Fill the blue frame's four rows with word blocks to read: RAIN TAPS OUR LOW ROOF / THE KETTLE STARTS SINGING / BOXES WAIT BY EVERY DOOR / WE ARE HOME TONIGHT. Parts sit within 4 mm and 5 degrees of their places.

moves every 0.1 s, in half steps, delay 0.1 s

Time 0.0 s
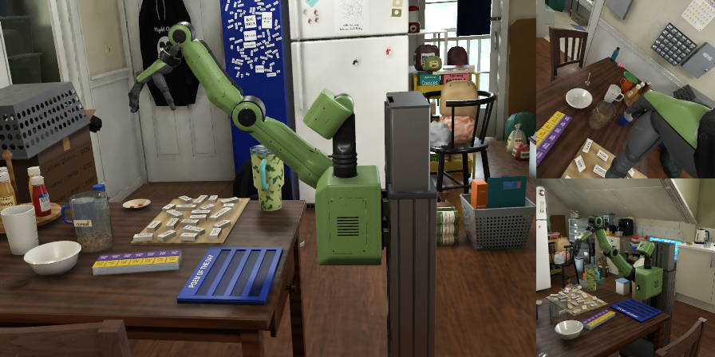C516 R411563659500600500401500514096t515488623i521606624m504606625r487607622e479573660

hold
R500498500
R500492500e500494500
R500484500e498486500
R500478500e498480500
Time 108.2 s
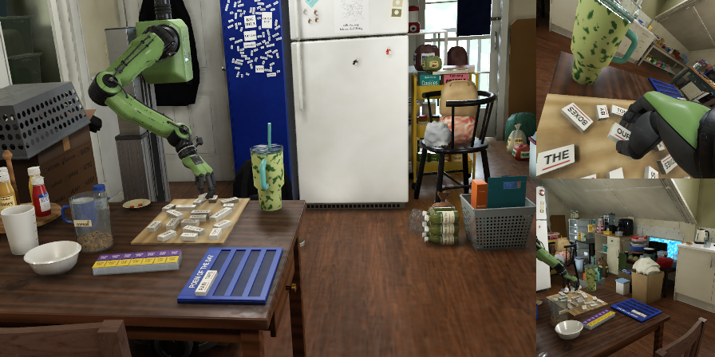C516 R434647718499600500566501425022t515529624i524565625m506565625r490542558e361553723

R505468593507506496500
R515480606513504493500
R527482607514500491500
R539482604514498488500
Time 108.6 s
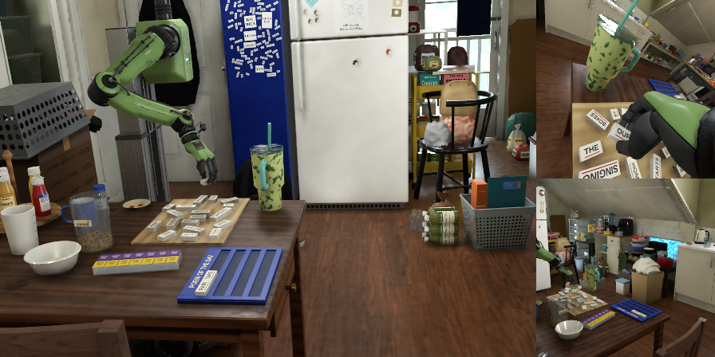C516 R436639738502600505562503422022t515529624i524565625m506565625r490542556e355564732

R547478598514496488500
R553474595515492487500
R553472590514492486500
R545472574512492487500
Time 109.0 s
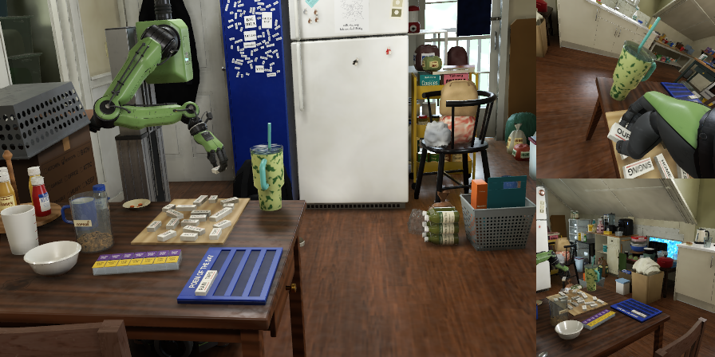C516 R445635756508599514564505424022t515529624i524565625m506565625r490542556e353580747

R534476555508494491500
R520486531506496494500
hold
hold
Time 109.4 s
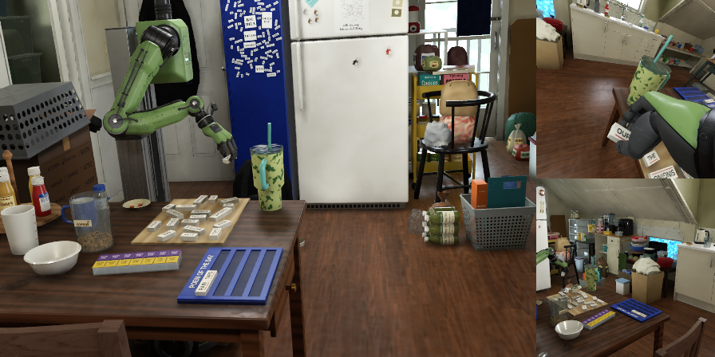C516 R452630768514597520568505427022t515529624i524565625m506565625r490542556e356592761

hold
B501500501
B506500505
B516500512
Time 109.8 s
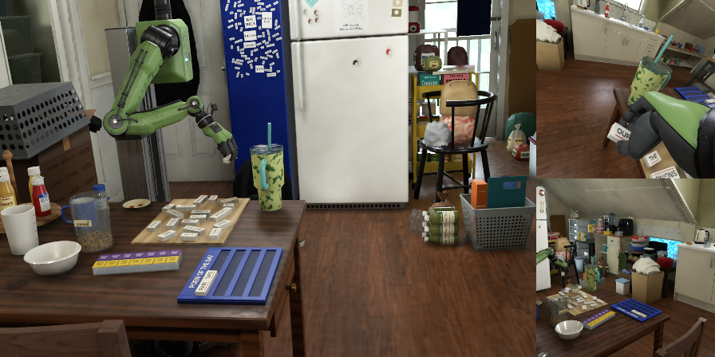C516 R453630768515597520568505427022t515529624i524565625m506565625r490542556e356592761

B530501520
B542501528
B552501534
B559502539
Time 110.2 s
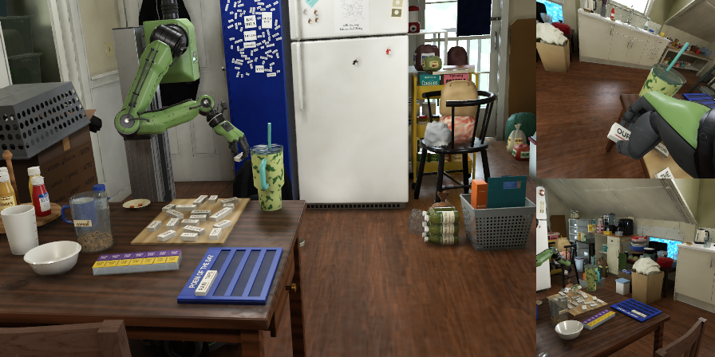C516 R466630771514597521572505431022t515529624i524565625m506565625r490542556e370592759

R501500501 B565503544
B568503546
B569503545
R501500502 B567503544
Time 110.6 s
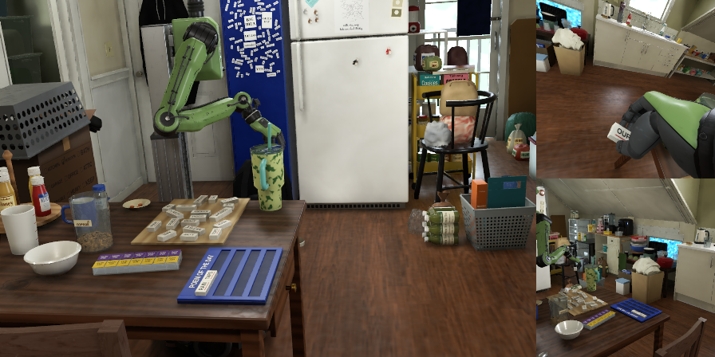C516 R505630781511597523581505441022t515529624i524565625m506565625r490542556e415592756

B563502542
B555502536
B547502532
B536501525
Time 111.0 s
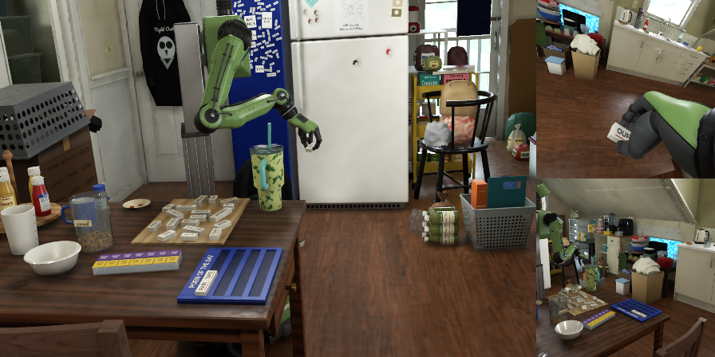C516 R533630792508597524586505450022t515529624i524565625m506565625r490542556e441592758

B524501515
R495498498 B512500507
B505500501
B505500495
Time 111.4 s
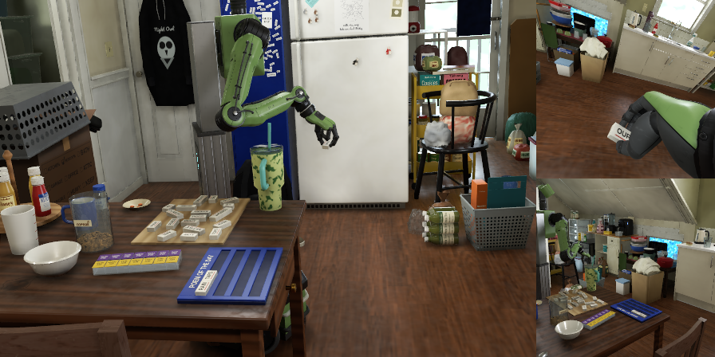C516 R547630799507597524589505454022t515529624i524565625m506565625r490542556e457592760

B510500490
B516500485
B522500480
B527500475
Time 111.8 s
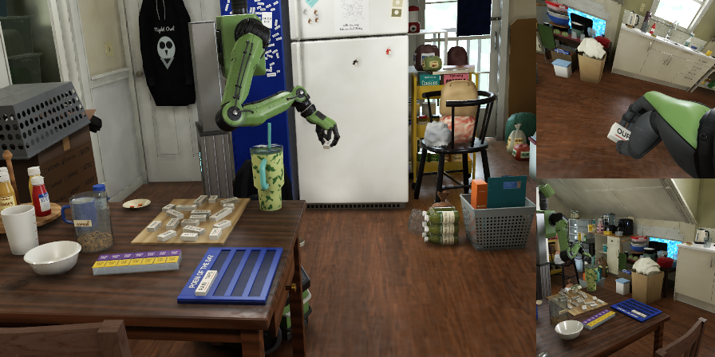C516 R548630797508597524588505452022t515529624i524565625m506565625r490542556e458592760

B532499469
B536499464
B540499461
R502500499 B545498459
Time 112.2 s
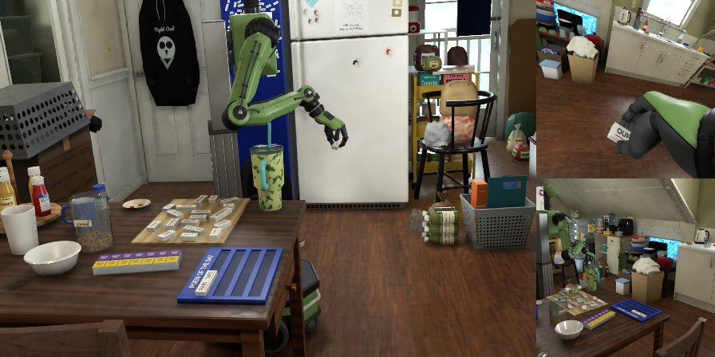C516 R556630792510597523584505445022t515529624i524565625m506565625r490542556e464592763

B549498453
B554498450
B557497447
B561497443
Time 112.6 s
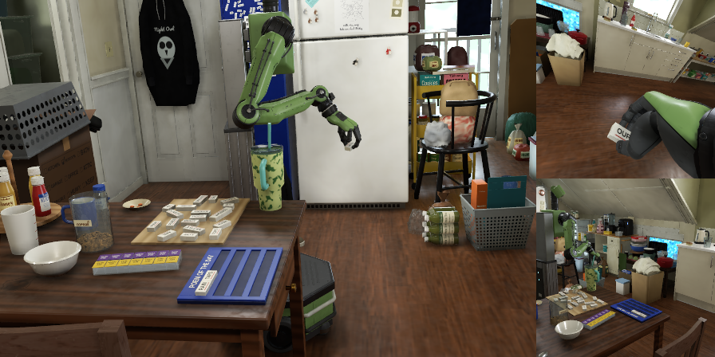C516 R569630783513597522576505435022t515529624i524565625m506565625r490542556e473591765

B564496440
B567496438
B569495435
B572495435
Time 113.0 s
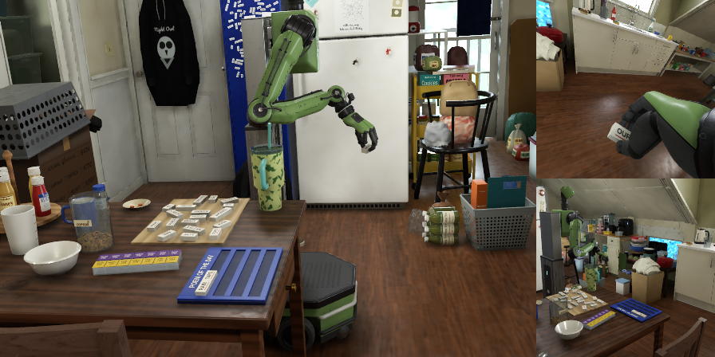C516 R583630768516597520564505423022t515529624i524565625m506565625r490542556e485591766

B574495433
B576495432
B577495429
B578494429
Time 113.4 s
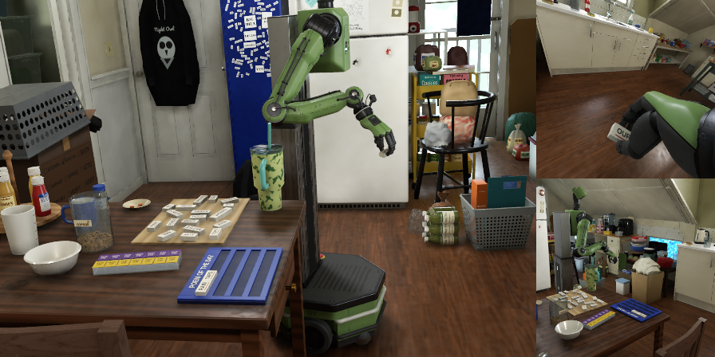C516 R596630748520597516548505412022t515529624i524565625m506565625r490542556e500591765

R498500499 B579494428
B580494428
B580494429
B579494429
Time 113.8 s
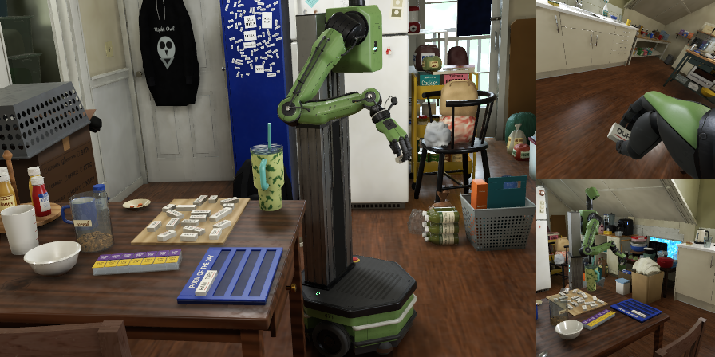C516 R606630721523597511526505404022t515529624i524565625m506565625r490542556e518591760

B579494429
B578494430
B577495431
B575495433
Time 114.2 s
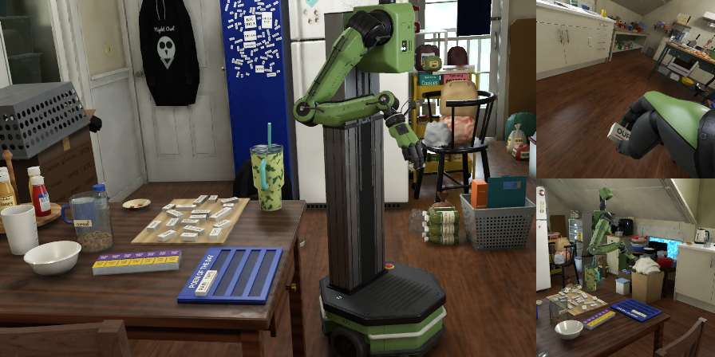C516 R609630696525597506505505400022t515529624i524565625m506565625r490542556e532591752

B573495434
B570495435
B568495439
R498500500500500500500 B565496442
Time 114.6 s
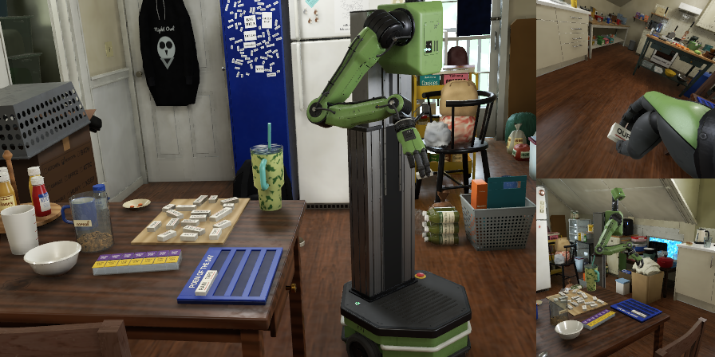C516 R608630673525597501486505401022t515529624i524565625m506565625r490542556e542591742

B562496445
B559496448
B556497451
B551497457
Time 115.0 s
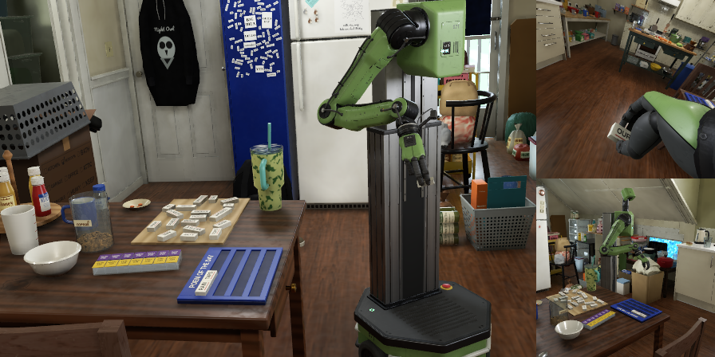C516 R603630653525597497470505405022t515529624i524565625m506565625r490542556e550591733

R500500500 B547498460
B543498464
B539498469
B534499472
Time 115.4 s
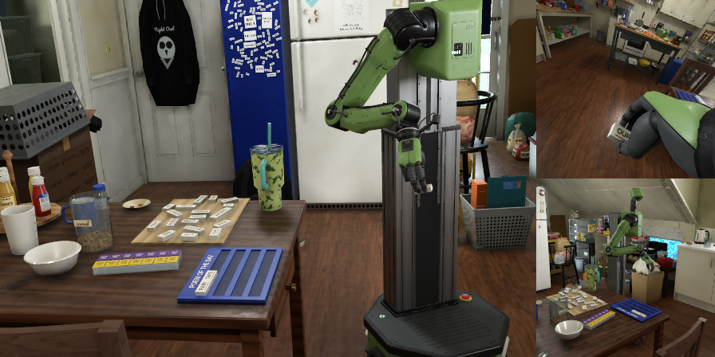C516 R597630639525597494458505409022t515529624i524565625m506565625r490542556e554591726

B529499478
B524499483
R503498501 B519499486
B514499490
